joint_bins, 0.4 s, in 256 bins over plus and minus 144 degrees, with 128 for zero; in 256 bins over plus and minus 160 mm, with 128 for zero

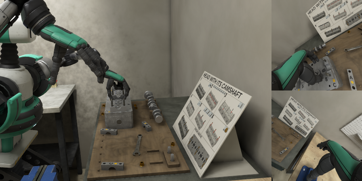R joints 141 84 -76 122 -79 105 -141, 351 -317 1214, 1 0 -100, 100 1 1, 96, tips 15 -12 123, 21 106 124, 4 106 125, -13 107 122, -28 104 102. L joints 123 72 -100 137 68 -84 77, 436 209 1008, 0 0 -100, -98 -18 0, 46, tips 15 -17 124, 24 -77 125, 7 -78 125, -10 -41 66, -22 -40 59. Torso joints 217. Base. Camera 465 -941 1341, 5 97 -26, 100 -6 -5

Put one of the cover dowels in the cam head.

128 128 128 128 128 128 128 255 128 128 128 128 128 128 128 128 128 128 128 128 128 128 128 129 123 130 124 131 127 127 89 128 125 128 128 132 128 128 132 128 128 129 129 128 128 127 128 128 128 128
